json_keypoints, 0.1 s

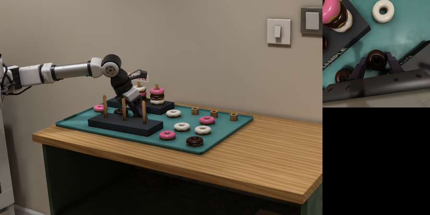R 828 70 22, 44 -7 -90, -16 -99 0, 54. Camera -260 -1463 624, 59 76 -29, 78 -62 -5
{"arm": {"points": [775.3, 78.2, 129.7, 833.8, 106.3, 22.2, 821.8, 33.3, 22.1]}}

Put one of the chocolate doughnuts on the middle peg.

{"arm": {"points": [774.7, 77.8, 150.2, 833.1, 104.5, 42.8, 821.6, 34.4, 42.6]}}
